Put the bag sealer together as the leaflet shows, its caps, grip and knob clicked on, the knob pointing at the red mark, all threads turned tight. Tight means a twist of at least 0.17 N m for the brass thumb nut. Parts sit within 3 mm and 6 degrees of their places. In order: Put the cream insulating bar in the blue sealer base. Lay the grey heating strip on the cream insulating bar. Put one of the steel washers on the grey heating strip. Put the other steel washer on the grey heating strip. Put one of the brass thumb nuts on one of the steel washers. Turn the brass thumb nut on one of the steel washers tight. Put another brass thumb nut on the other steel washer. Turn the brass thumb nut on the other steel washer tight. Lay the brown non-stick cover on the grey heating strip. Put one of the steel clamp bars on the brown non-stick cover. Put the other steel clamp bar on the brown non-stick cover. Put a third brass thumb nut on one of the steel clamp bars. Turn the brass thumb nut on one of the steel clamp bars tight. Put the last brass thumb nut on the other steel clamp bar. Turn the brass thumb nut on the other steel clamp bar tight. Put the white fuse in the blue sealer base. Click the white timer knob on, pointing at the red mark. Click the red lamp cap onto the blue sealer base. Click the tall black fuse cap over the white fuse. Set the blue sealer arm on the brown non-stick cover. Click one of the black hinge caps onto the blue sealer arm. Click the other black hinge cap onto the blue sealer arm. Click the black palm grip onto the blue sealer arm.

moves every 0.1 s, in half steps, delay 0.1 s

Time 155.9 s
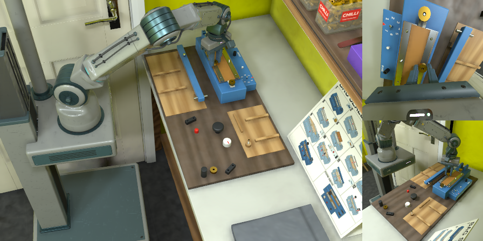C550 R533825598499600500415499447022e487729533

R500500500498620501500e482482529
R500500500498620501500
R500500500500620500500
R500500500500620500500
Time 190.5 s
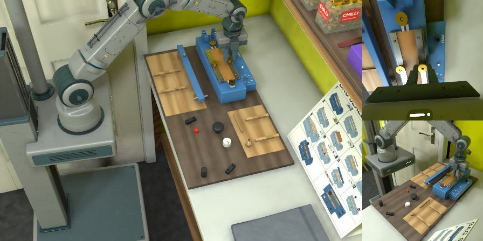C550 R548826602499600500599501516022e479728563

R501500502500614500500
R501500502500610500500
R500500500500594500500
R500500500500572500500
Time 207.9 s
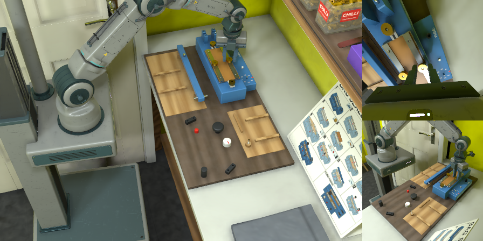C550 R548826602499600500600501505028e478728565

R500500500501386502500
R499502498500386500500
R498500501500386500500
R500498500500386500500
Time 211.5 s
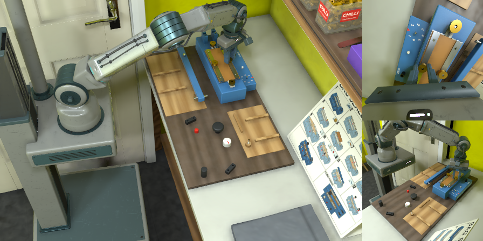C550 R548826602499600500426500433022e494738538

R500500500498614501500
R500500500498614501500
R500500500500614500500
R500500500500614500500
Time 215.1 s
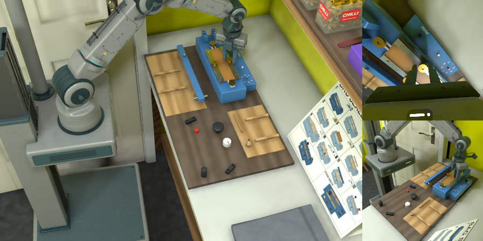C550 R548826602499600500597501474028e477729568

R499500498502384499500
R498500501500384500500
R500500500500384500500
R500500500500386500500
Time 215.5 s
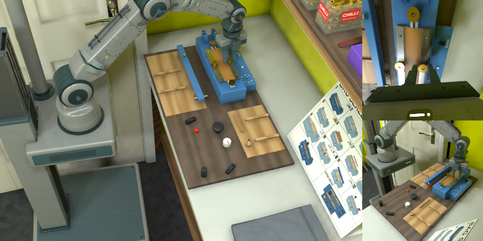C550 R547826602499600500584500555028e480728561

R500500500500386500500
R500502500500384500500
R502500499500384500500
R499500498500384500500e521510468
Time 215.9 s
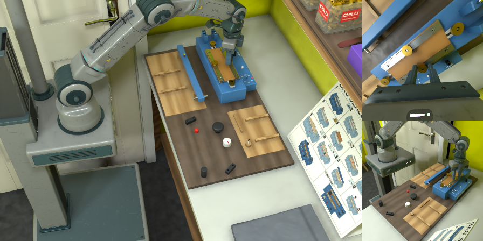C550 R548827602499600500516500599028e483729556

R500500500500386500500
R500500500498386501500
R500500500500384500500
R500500500500384500500
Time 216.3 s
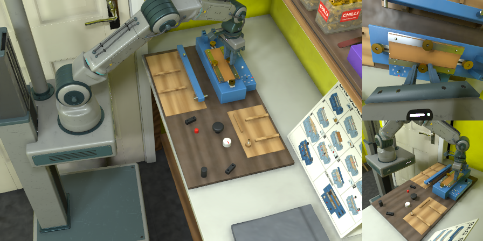C550 R548826602499600500438500578028e487731549

R499500498500386500500
R500500500500386500500e520518470
R500500500500384500500
R501500497500384500500
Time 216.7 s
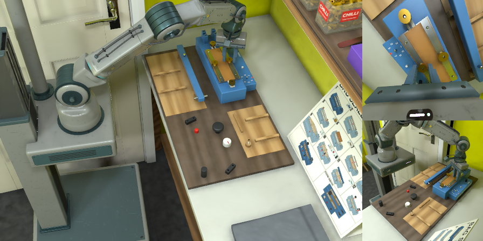C550 R548826602499600500400499507028e490734544

R500500500500396500500
R500500500500416500500
R500500500500444500500
R500500500500474500500
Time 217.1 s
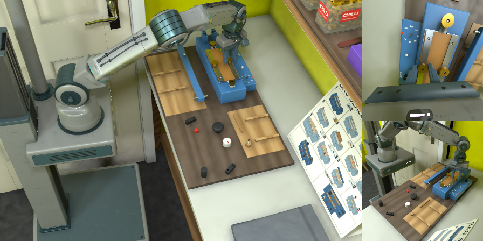C550 R548826602499600500419500442028e493737539

hold
R500500500
hold
R500500500500500500472
R500500500
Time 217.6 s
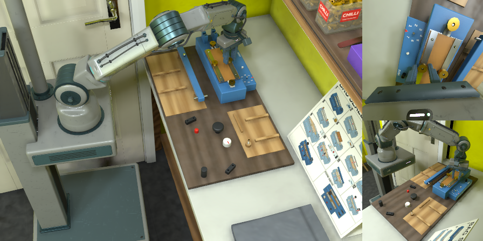C550 R548826602499600500422499437028e494738539

hold
hold
R500500500500518500500
R500500500500550500500
R500500500500580500500
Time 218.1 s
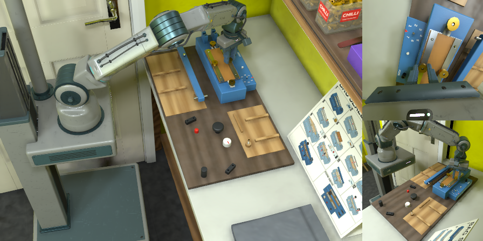C550 R548826602499600500422500438022e493738539

R500500500500598500500e489488518
R500500500500608500500
R500500500500610500500
R500500500500610500500
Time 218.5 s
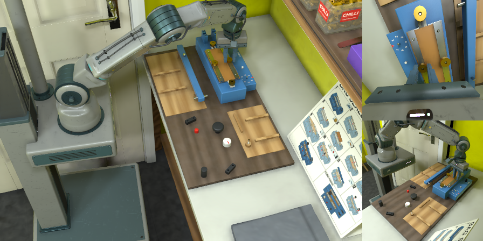C550 R548826602499600500400499492022e491735543

R500500500500610500500
R500500500500610500500
R500500500500610500500
R500500500498610501500e488492523
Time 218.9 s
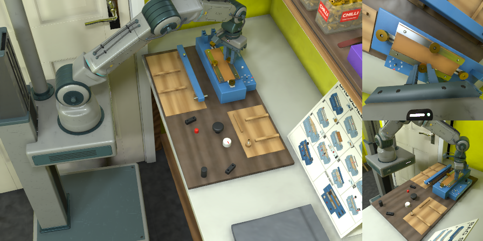C550 R548826602499600500432499573022e487732548

R500500500500610500500
R500500500500610500500
R500500500500612500500
R500500500500612500500
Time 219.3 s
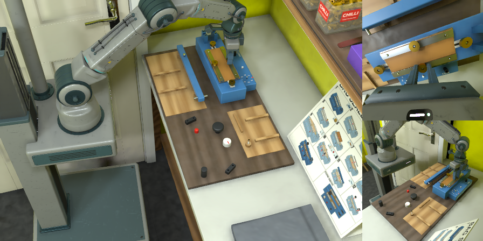C550 R548827602499600500504500600022e485730553

R500500500500610500500
R500500500500610500500
R500498500500610500500
R500498500500600500500
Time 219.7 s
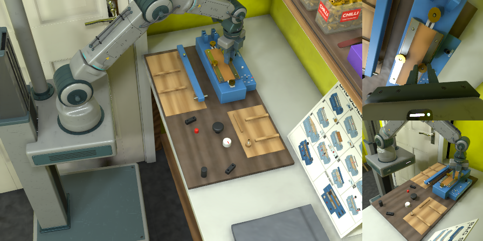C550 R548827602499600500575500566022e481729560

R500498500498580501500
R500498500498554501500
hold
hold
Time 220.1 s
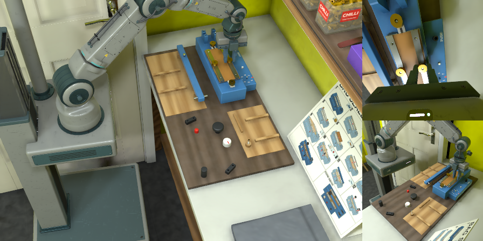C550 R548827602499600500599501514022e479728564

R500498500500502500500
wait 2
R500498500500500500510
R500498500500500500506
hold
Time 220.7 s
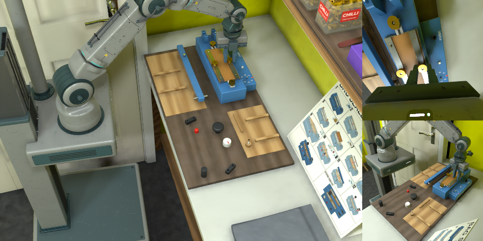C550 R548827602499600500599501512032e479729565

hold
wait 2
R500484494e498492486
R501470483
R507466449
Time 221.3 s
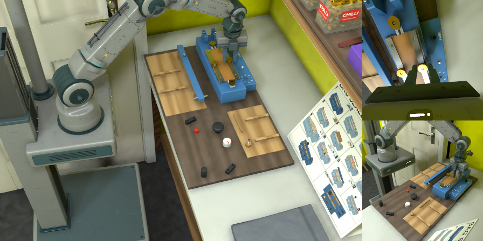C550 R548826602499600500599501512028e479728564

R511476417
R515486396
R516490394500498500500
R514496394
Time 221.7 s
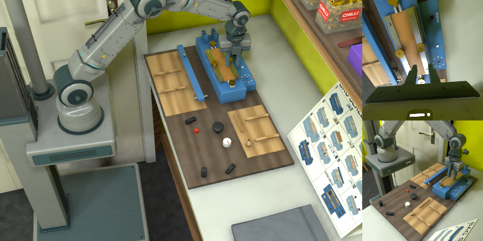C550 R550820587499600500599501512028e477723556

R516498394
R515504392
R514510394500498500500
R515516396
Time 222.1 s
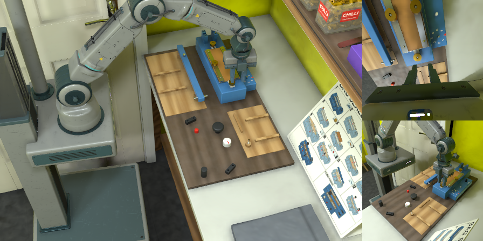C550 R553820565499600500599501513028e478721546

R515520396
R515524396
R515528396500498500500
R515530398e520518445
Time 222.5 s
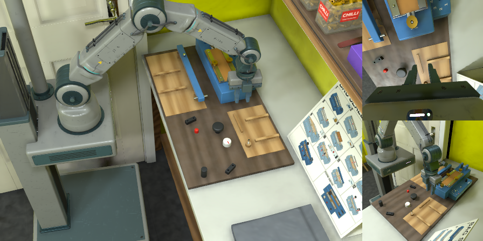C550 R557824543499600500599501513028e480722536

R513530399
R513528403
R514528413
R509526438500498500500
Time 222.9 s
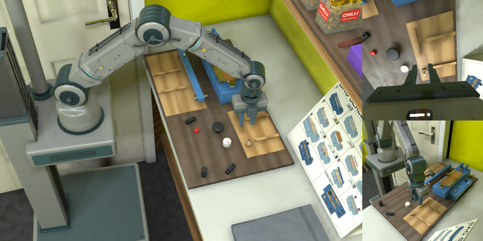C550 R560830523499600501599501514028e485726526

R507520462
R501510485
R500504494
hold
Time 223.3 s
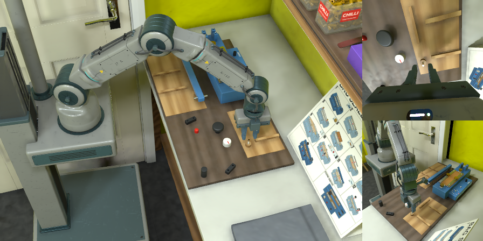C550 R561834513499600501599501515028e487729521

hold
R501500502500500500490
hold
hold
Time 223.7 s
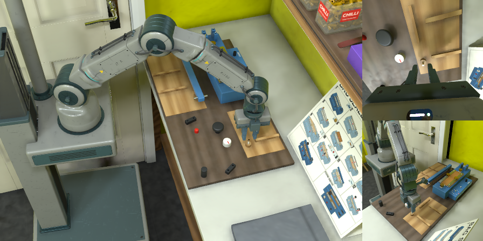C550 R561834513499600501599501515018e487729521

hold
R500502500
R500514500
R500526500
R500528500
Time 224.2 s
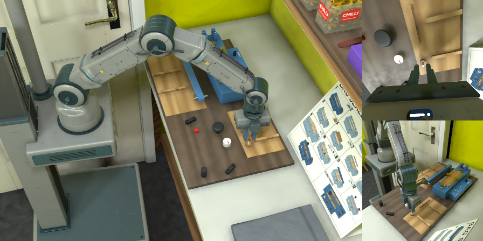C550 R561836513499600501599501515018e487730521

R500520500
hold
R500502500
hold
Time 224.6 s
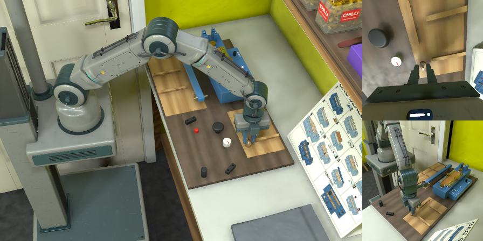C550 R562840513499600501599501515018e489732521

hold
R500500500500500500482
hold
hold
hold
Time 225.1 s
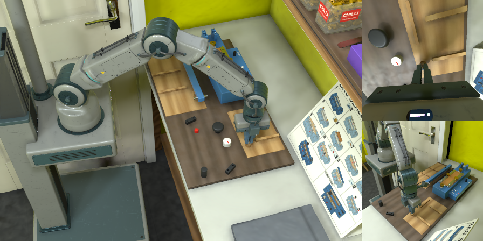C550 R562840513499600501599501515005e489732521

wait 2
R500484500
R500466506
R499454534499490498500
R496456564500478500500
